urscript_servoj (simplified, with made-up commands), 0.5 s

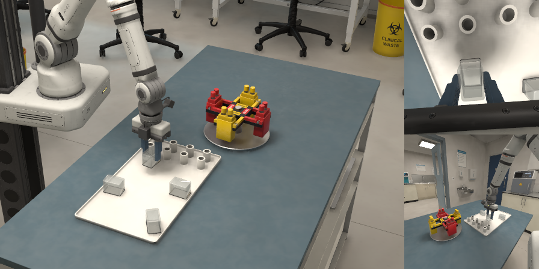R joints 28 33 122 -1 25 -99, 447 -207 63, 0 -1 -100, 95 -31 0, 35. Torso joints 570. Base. Camera 920 -1674 1093, -18 83 -53, 97 23 3
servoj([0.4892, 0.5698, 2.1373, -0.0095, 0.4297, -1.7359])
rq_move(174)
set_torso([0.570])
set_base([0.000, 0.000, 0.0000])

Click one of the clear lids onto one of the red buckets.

servoj([0.2431, 0.3981, 2.1419, -0.0496, 0.5616, -1.4710])
rq_move(255)
set_base([0.000, 0.000, -0.0003])
